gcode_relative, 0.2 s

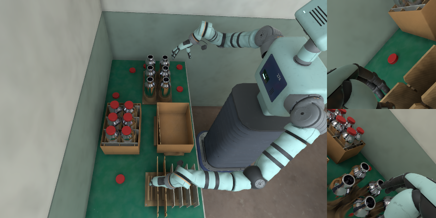R 460 -286 324, 0 0 -100, 100 0 0, 81, tips 13 -10 103, 20 89 104, 5 90 105. L 604 383 127, 0 0 -100, -100 0 0, 15, tips 13 -26 105, 20 -53 105, 6 -53 105. Base. Camera 640 567 1086, -7 -54 -84, -100 3 6

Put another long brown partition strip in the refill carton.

T2 G91 G1 X0.0 Y0.0 Z0.0 A0.0 B0.0 C0.0 S3.8
T2 M100 (thumb) 0.0 -3.0 0.0
T2 M100 (index) 0.0 2.5 0.0
T2 M100 (middle) 0.0 2.5 0.0
